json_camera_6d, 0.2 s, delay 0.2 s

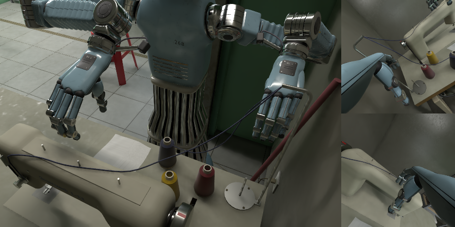R -194 14 584, -3 75 66, -44 58 -69, 88, tips 16 35 129, 25 139 127, 6 139 127, -11 140 122, -27 141 107. L 243 10 641, -1 73 68, 43 -61 67, 108, tips 16 -23 126, 25 -155 127, 6 -155 127, -11 -156 122, -28 -156 103. Camera 701, 1 -73 -68
{"right": {"position": [-0.194, 0.014, 0.584], "rotation": [0.898, 0.306, -0.316, -0.439, 0.581, -0.685], "gripper": 0.088, "thumb": [0.016, 0.035, 0.129], "index": [0.025, 0.139, 0.127], "middle": [0.006, 0.139, 0.127], "ring": [-0.011, 0.140, 0.122], "little": [-0.027, 0.141, 0.107]}, "left": {"position": [0.243, 0.010, 0.641], "rotation": [-0.905, -0.294, 0.307, 0.425, -0.613, 0.666], "gripper": 0.108, "thumb": [0.016, -0.023, 0.126], "index": [0.025, -0.155, 0.127], "middle": [0.006, -0.155, 0.127], "ring": [-0.011, -0.156, 0.122], "little": [-0.028, -0.156, 0.103]}}

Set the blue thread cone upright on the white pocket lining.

{"right": {"position": [-0.119, 0.025, 0.647], "rotation": [0.893, 0.320, -0.317, -0.445, 0.519, -0.730], "gripper": 0.080, "thumb": [0.016, 0.038, 0.127], "index": [0.025, 0.135, 0.127], "middle": [0.006, 0.135, 0.127], "ring": [-0.011, 0.136, 0.122], "little": [-0.027, 0.139, 0.107]}, "left": {"position": [0.243, 0.010, 0.641], "rotation": [-0.905, -0.294, 0.307, 0.425, -0.613, 0.666], "gripper": 0.108, "thumb": [0.016, -0.023, 0.126], "index": [0.025, -0.155, 0.127], "middle": [0.006, -0.155, 0.127], "ring": [-0.011, -0.156, 0.122], "little": [-0.028, -0.156, 0.103]}}
